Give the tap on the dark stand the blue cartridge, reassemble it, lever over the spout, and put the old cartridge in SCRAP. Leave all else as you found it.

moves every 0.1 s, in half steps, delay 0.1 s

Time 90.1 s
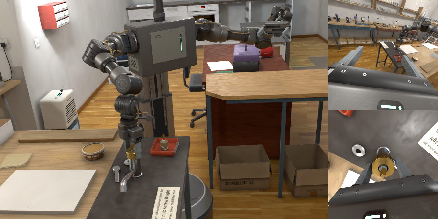C521 R458672575500600501564500423065e427576622 L625583686445517418418504557110e643609790

R500500500500500500460
R500500500500500500460
R500500500500500500460
R500500500500500500490
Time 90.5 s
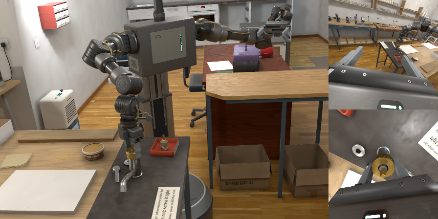C521 R458672575500600501564500423055e427576622 L625583686445517418418504557110e643609790

R500500500500500500490
R500500500500502500490
R500500500500516500500
R500500500500536500500
R500500500500570500500
R500500500500598500500
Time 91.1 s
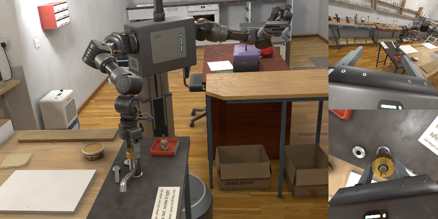C521 R458672575500600501555500416055e427577622 L625583686445517418418504557110e643609790

R500500500500612500500
R500500500500614500500
R500500500500614500500
R500500500500616500500
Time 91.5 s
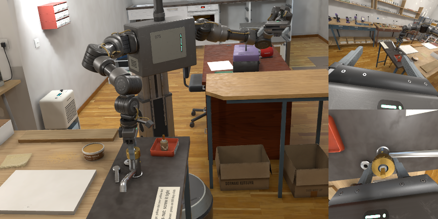C521 R458672575500600500485500401055e425581622 L625583686445517418418504557110e643609790

R500500500500616500500e498510500
R500500500500614500500
R500500500500614500500e500498500
R500500500500614500500
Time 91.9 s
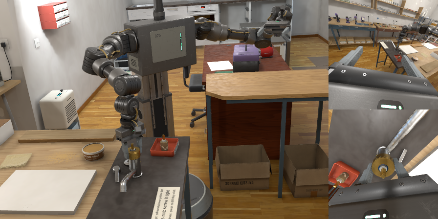C521 R458672575500600500418500442055e424583622 L625583686445517418418504557110e643608791

R500500500502614500500e502496500
R500500500502616500500
R500500500502614500500e504496500
R500500500502614500500
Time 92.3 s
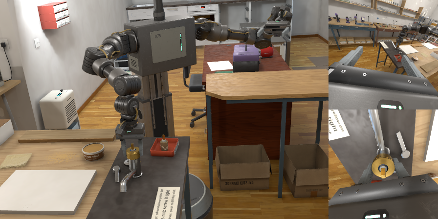C521 R458672575500600500402500520055e424584622 L625583686445517418418504557110e643609790

R500500500502614500500e504498500
R500500500502616500500e504496500
R500500500502616500500
R500500500502616502500e504500498
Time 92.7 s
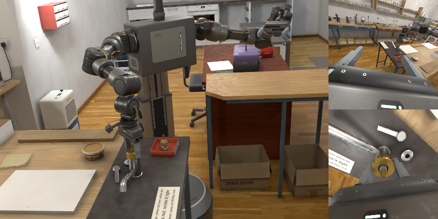C521 R458672575501600500446500584055e424583622 L625583686445517418418504557110e643609790

R500500500502614502500
R500500500502614502500e508496498
R500500500502614500500e504492500
R500500500502616500500
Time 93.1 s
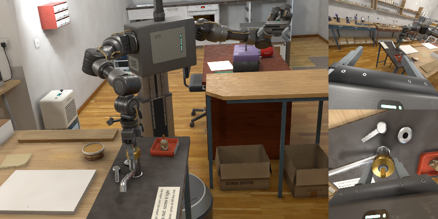C521 R458672575500600500523500597055e423584622 L625583686445517418418504557110e643609790

R500500500502616500500e502502498
R500498500502616500500
R500498500502614500500e506496500
R500498500502616500500
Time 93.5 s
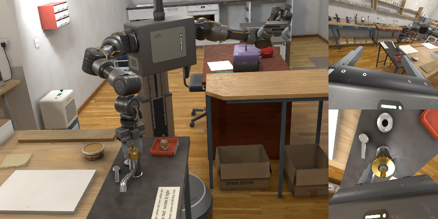C521 R458672575500600499586500551055e424584622 L625583686445517418418504557110e643609790

R500498500502616498500e500504502
R500498500502608498500
R500498500502570498500
R500498500502530498500
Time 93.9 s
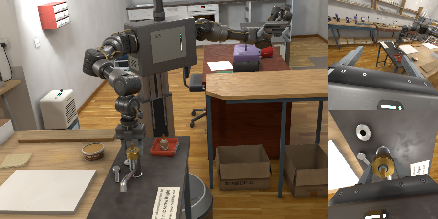C521 R458672575500600500597500474055e424585622 L625583686445517418418504557110e643609790

hold
hold
R500498500500498498510
hold
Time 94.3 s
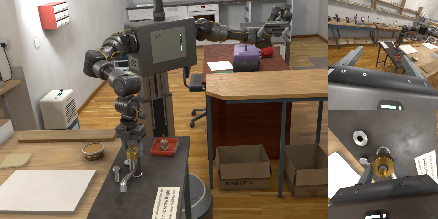C521 R458672575500600501592500461055e424586621 L625583686445517418418504557110e643609790

hold
R498500500500500500500
R500500500500498500500
R500502500500484500500
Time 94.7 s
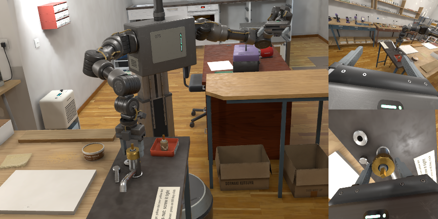C521 R458672575500600500592500462065e424586622 L625583686445517418418504557110e643609790

R500502500500464500500
R500500500500432500500
R500500500500404500500
R500500500500390500500e504478498
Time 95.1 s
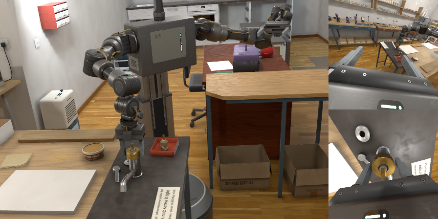C521 R458672574500600501599500486065e424585621 L625583686445517418418504557110e643609790

R500500502500386500500
R500498502500384500500
R500500500500384500500
R500500500500386498500
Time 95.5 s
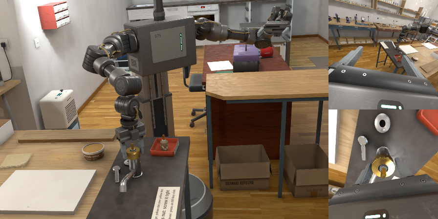C521 R458672575500600501580500561065e425581621 L625583686445517418418504557110e643609790

R500500500500386498500
R498500500500386500500e500492500
R500498500498384500500
R500500500498386500500e496504500
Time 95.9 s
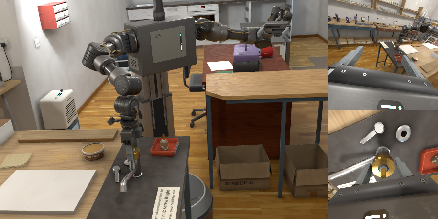C521 R458672575500600501511499599065e426578622 L625583686445517418418504557110e643609790

R500500500500386500500
R498500500500386500500e500502500
R500498500500384500500e500502500
R500500500500384500500
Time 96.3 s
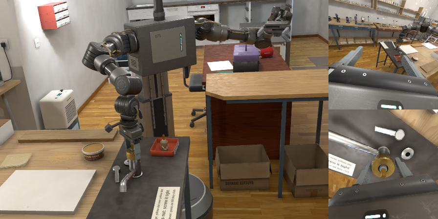C521 R458672574500600500436500577065e426578622 L625583686445517418418504557110e643609790

R500500500500384500500e502498500
R500498500500386498500e496500500
R500500502500384498500
R498500500500384500500e500500500
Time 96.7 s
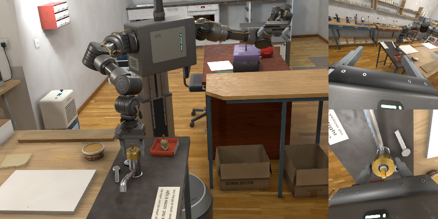C521 R458672575500600500400500507065e426578622 L625583686445517418418504557110e643609790

R500500500500386500500
R500500500500384500500e500502500
R502500500500384500500e494506498
R500500500500386498500
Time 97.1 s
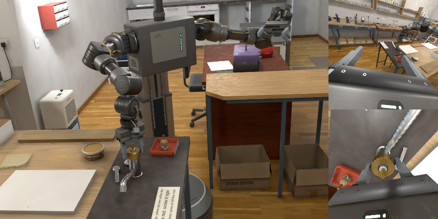C521 R458672575500600501426500433065e426578622 L625583686445517418418504557110e643609790

R498500500500388498500e496500500
R498500500500384500500e498500500
R500500500498392500500
R502498500500428500500
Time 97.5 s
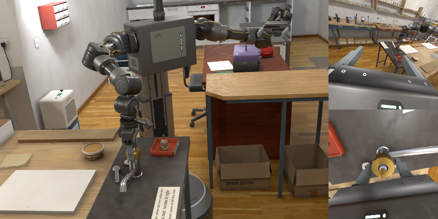C521 R457672575500600501497501400065e426579622 L625583686445517418418504557110e643609790

hold
hold
R498500500
R498500500500500500460
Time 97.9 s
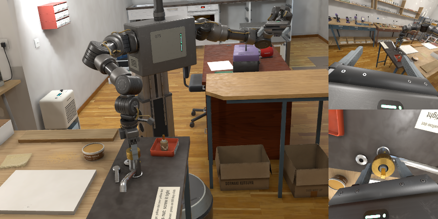C521 R458672575500600501528501404065e426577622 L625583686445517418418504557110e643609790

R498500500500500500460
R500500500500500500460
R500500500500500500490
R500500500500502500490
R500500500500516500490
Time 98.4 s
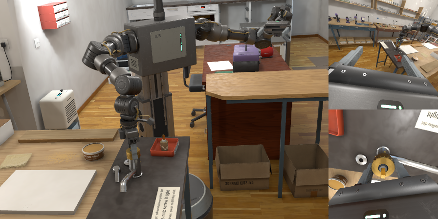C521 R458672575500600501528500404056e426578622 L625583686445517418418504557110e643609790

R500502500500536500500
R500502500500568500500
R500502500500596500500
R500502500500612500500
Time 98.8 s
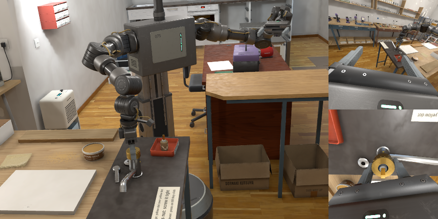C521 R458672575500600500504500400056e426579622 L625583686445517418418504557110e643609790

R500502500500616500500
R500502500500616500500
R500502500500618500500e496514500
R500502500500614500500e500500500
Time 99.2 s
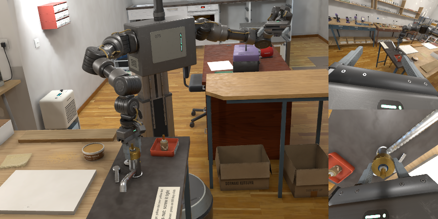C521 R458672575500600500431500428056e424583622 L625583686445517418418504557110e643609790

R500500500500614500500
R500500500502614500500e502500500
R500500500502616500500
R500500500502616500500e502496498
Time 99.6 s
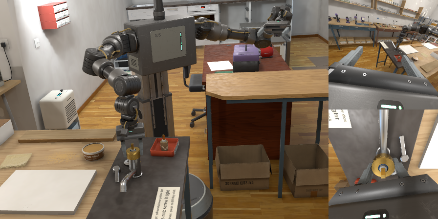C521 R458672575500600500400500500056e424584622 L625583686445517418418504557110e643609791

R498500500502616500500
R498500500500616500500e504496500
R498500500500616500500e502496500 Le500502498
R498500500502614500500
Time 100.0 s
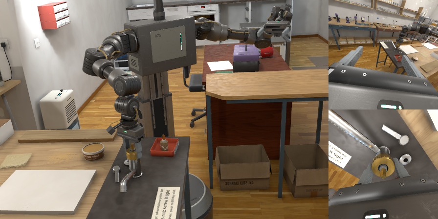C521 R458672575500600500431500572056e424584622 L625583686445517418418504557110e642608791

R498500500502608500500e500504500
R498500500502572500500
hold
hold
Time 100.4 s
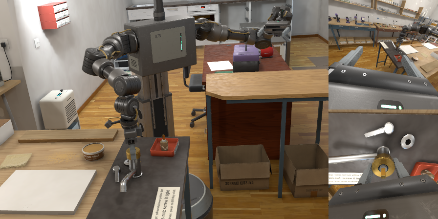C521 R458672575501600500491500600056e424584622 L625583686445517418418504557110e643609790

R500500500
R500500500500506502514
hold
R500500500500504500500
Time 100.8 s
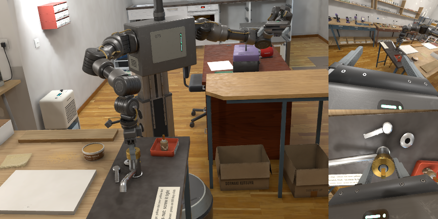C521 R458672575500600500494500600056e424584622 L625583686445517418418504557110e643609790

hold
R500496500
R500478500e498480500
R500458500500498500500e498462502
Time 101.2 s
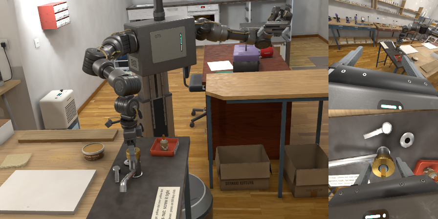C521 R457672575500600500495500600070e424584622 L625583686445517418418504557110e643609790

R498444502498488502500e494452504
R496442506496476504500
R495444512494468506500
R491450521494466506500e475454512
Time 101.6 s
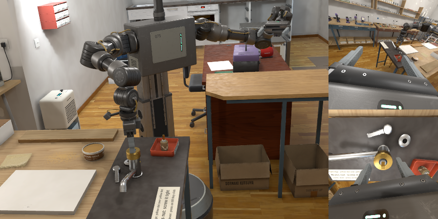C521 R457662575499600499487501599070e423575622 L625583686445517418418504557110e643609790

R488462533494464506500e469454514
R485474543495462508500e459464517
R483490549495462508500e457482515
R483502549494464506500e455490515
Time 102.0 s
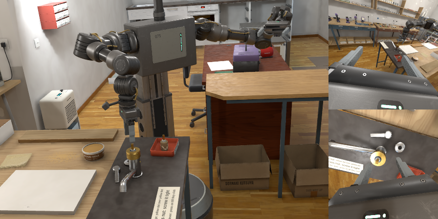C521 R455654581495600494463504593070e416567625 L625583686445517418418504557110e643609790

R483514549494464506500
R485522545494464506500
R486534539494462506500
R488542533494462506500
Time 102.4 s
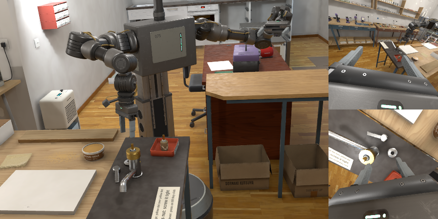C521 R452656591493599487440506580070e408566628 L625583686445517418418504557110e643609790

R490548525494464506500
R493550518494464506500
R495552514494464506500
R497552510494464506500
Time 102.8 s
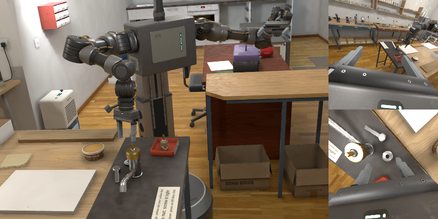C521 R450666596492598481421506561070e404571628 L625583686445517418418504557110e643609790

R497554508492464506500e492538499
R498554506492464506500e490550499
R498556504492462506500
R500554500494464506500
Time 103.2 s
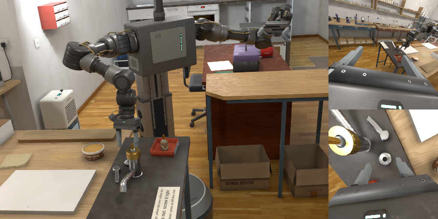C521 R449677598493597475408504538070e403579627 L625583686445517418418504557110e643609790

R500550500494468506500
R500540500494472504500
R500524500496482502500e490522503
hold
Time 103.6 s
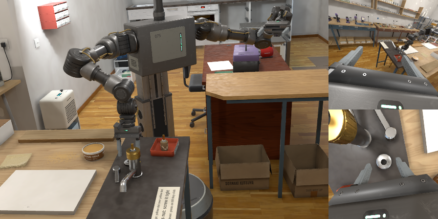C521 R449687598496595470401500516070e403585627 L625583686445517418418504557110e643609790

R500498500500500500500
R500498500
R502502500
R502514500
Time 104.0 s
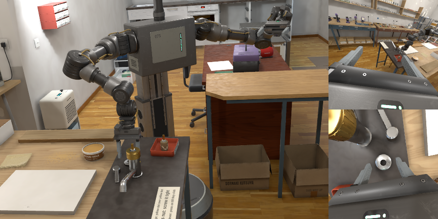C521 R449688598496595469401500513070e402587628 L625583686445517418418504557110e643609790

R500526502
R500530502
R500524500
R500514500
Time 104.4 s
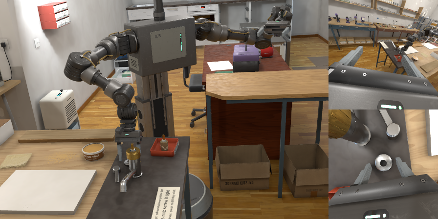C521 R449692598496595469401500513070e403589627 L625583686445517418418504557110e643609790

hold
hold
hold
R498498500502500500460
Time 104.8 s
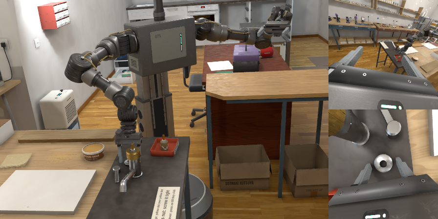C521 R449694598496595469401500513070e403590627 L625583686445517418418504557110e643609790

R498500500502500500460
R500500500500500500460
R500500500500500500460
R500498500500500500460
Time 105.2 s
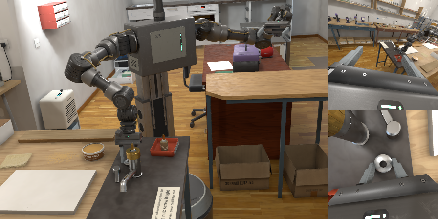C521 R449694598496595470401500513049e403590627 L625583686445517418418504557110e643609790

R500500500500500500490
R500488500500500500490
R500464500500498500490
R502434498500494500500
R504408494500490500500
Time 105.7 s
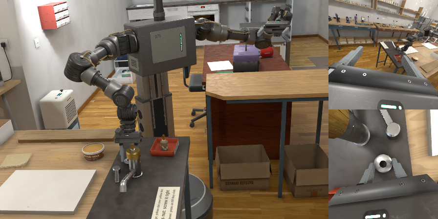C521 R449691598496595470401500512049e402589627 L625583686445517418418504557110e643609790

R505394486500486500500e481436511
R508388475500484500500e487436511
R514390461500484500500
R519396445500484500500
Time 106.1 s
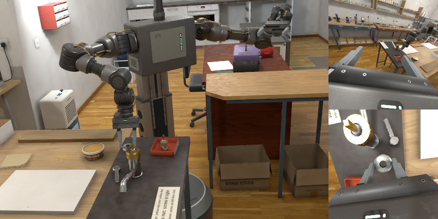C521 R450671595499595469400500503049e398577630 L625583686445517418418504557110e643609790

R524412432500486500500
R525434426500486502500
R524464432500488502500
R521496445498490500500
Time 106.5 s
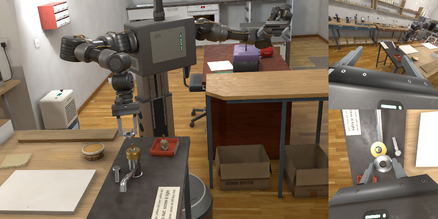C521 R454653583502595470400500493049e401569629 L625583686445517418418504557110e643609790

R512522463498494500500
R503534482498494500500
R502528494
R500514500
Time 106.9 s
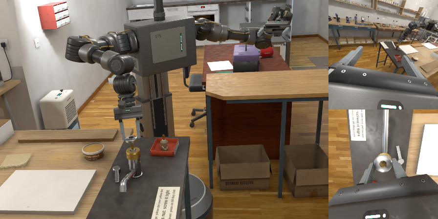C521 R458655574504595470401500487049e406571627 L625583686445517418418504557110e643609790

hold
hold
hold
R500504500
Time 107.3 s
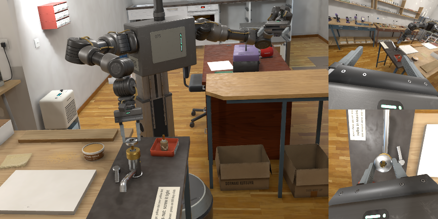C521 R458657574504595469401500486049e406572627 L625583686445517418418504557110e643609790

R500510500e502496500
R500520500
R500526502
R500532502
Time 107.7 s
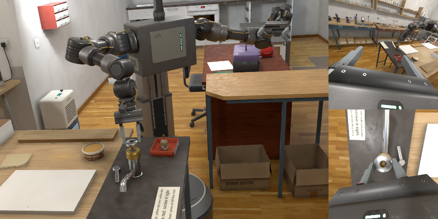C521 R458658574504595469401500486049e407572627 L625583686445517418418504557110e643609790

R500530500
R500530498
R500532498
R500530496500500498500
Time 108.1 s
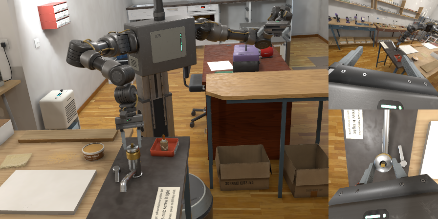C521 R458665574504595469401500486049e408575626 L625583686445517418418504557110e643609790

R500538494
R500540494
hold
hold
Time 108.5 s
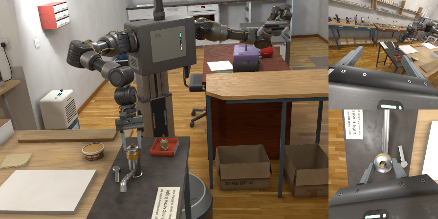C521 R458665575505594467401500487049e407576626 L625583688445516418418504557110e643609790

R500522496 L501502488
R500508498
R500502500
R500496500
L498498500
